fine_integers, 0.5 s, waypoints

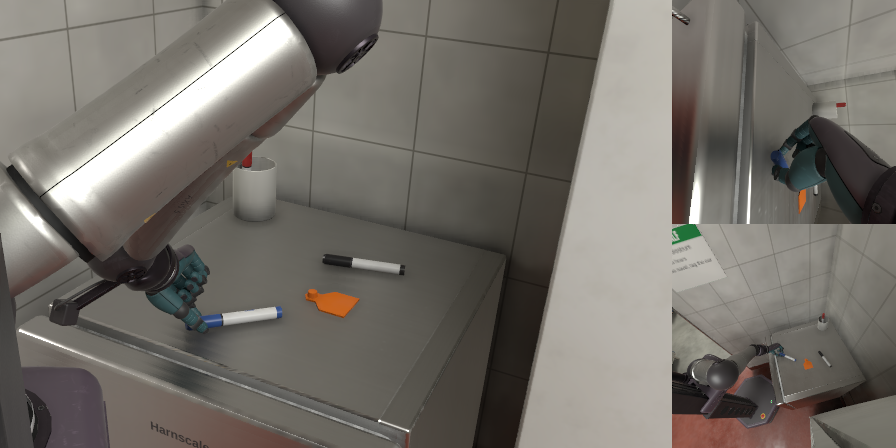R 422 -237 22, 3 -56 -83, 100 6 0, 8, tips 15 30 124, 15 62 126, 6 43 74, -10 40 66, -22 39 59. Camera -390 -108 543, 84 -34 -42, -34 -94 6
42176,-23696,2205,18217,19300,-5542,792,1488,2964,12441,1530,6182,12551,621,4330,7383,-975,4011,6614,-2152,3890,5942

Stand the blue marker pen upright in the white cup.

46528,-26353,9205,21360,18933,-3837,0,1586,4060,12140,1724,5192,12181,627,4349,6881,-971,4008,6100,-2062,3954,5474
